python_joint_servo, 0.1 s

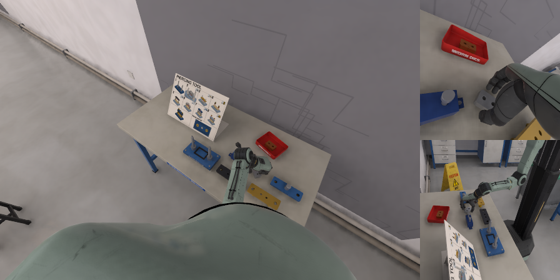R joints -13 8 89 -33 -80 64, 599 13 831, 0 0 -100, 64 -77 0, 56, tips 19 19 149, 30 93 150, 8 94 150, -13 48 79. Torso joints 742. Base. Camera 94 36 1713, 51 29 -81, 49 -87 0
arm.servo_j([-0.222, 0.137, 1.548, -0.580, -1.391, 1.121])
arm.gripper.move(0.056)
arm.move_thumb(0.019, 0.019, 0.149)
arm.move_index(0.030, 0.093, 0.150)
arm.move_middle(0.008, 0.094, 0.150)
arm.move_ring(-0.013, 0.048, 0.079)
torso.move(0.742)
base.move(0.000, 0.000, 0.000)

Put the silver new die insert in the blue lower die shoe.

arm.servo_j([-0.222, 0.135, 1.534, -0.582, -1.374, 1.131])
arm.move_thumb(0.019, 0.018, 0.149)
arm.move_index(0.030, 0.094, 0.150)
